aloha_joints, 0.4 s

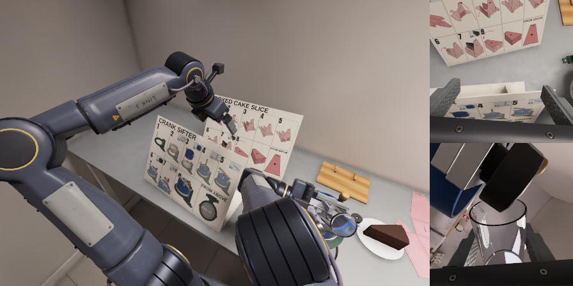R joints -71 70 -36 85 133 -106 0, 405 -63 263, 12 -99 -1, 66 7 75, 56. L joints 94 22 111 95 137 -69 5, 460 329 357, 49 -9 -87, -17 -98 0, 110. Torso joints 581. Base. Head 35 42. Camera 41 51 722, 61 43 -67, 57 -82 0
[1.644, 0.382, 1.939, 1.655, 2.398, -1.203, 0.094, 1.00, -1.232, 1.220, -0.636, 1.491, 2.325, -1.858, 0.003, 0.51, 0.581, 0.000, 0.000, 0.000, 0.612, 0.731]

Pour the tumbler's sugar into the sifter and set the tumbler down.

[1.645, 0.382, 1.940, 1.654, 2.398, -1.203, 0.094, 1.00, -1.239, 1.213, -0.641, 1.498, 2.333, -1.851, 0.030, 0.42, 0.581, 0.000, 0.000, 0.000, 0.612, 0.732]
